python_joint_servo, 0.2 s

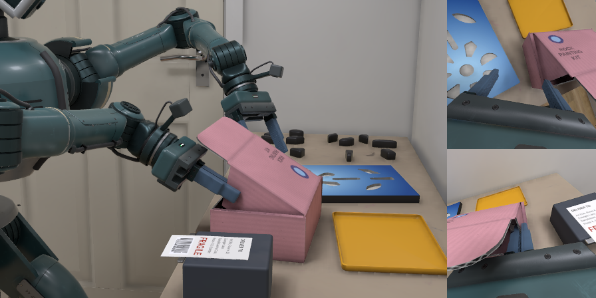R joints 95 37 -101 127 -153 81 93, 515 -91 102, 88 7 -48, 9 -100 2, 2. L joints 125 57 -122 117 -91 49 43, 498 188 106, 49 -30 -82, -35 -93 12, 92. Torso joints 249. Base. Camera 810 -1018 411, -31 92 -24, 95 32 0
right.servo_j([1.667, 0.654, -1.754, 2.213, -2.669, 1.417, 1.627])
right.gripper.move(0.002)
left.servo_j([2.178, 0.990, -2.122, 2.050, -1.596, 0.859, 0.754])
left.gripper.move(0.092)
torso.move(0.249)
base.move(0.000, 0.000, 0.000)

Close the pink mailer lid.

right.servo_j([1.668, 0.655, -1.755, 2.212, -2.665, 1.412, 1.622])
right.gripper.move(0.004)
left.servo_j([2.107, 0.956, -2.070, 1.886, -1.347, 0.883, 0.436])
